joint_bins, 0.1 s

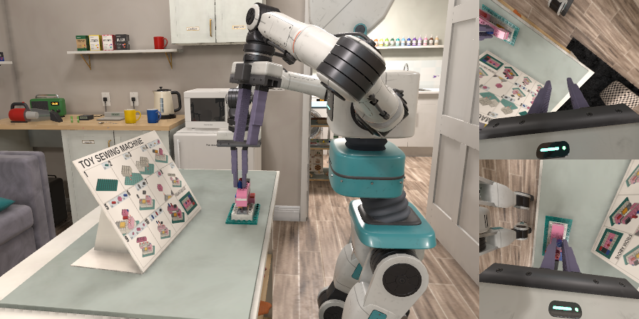R joints 104 7 -103 92 -77 78 -9, 409 30 945, 0 0 -100, 100 3 0, 15. L joints 134 65 -97 121 -69 110 -81, 353 313 1141, 15 13 -98, -68 73 -1, 41. Torso joints 367. Base. Camera 242 1166 1303, 14 -96 -24, -99 -14 -2

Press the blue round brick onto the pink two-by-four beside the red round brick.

128 128 128 128 128 128 128 49 128 128 128 128 128 128 128 82 128 128 128 128
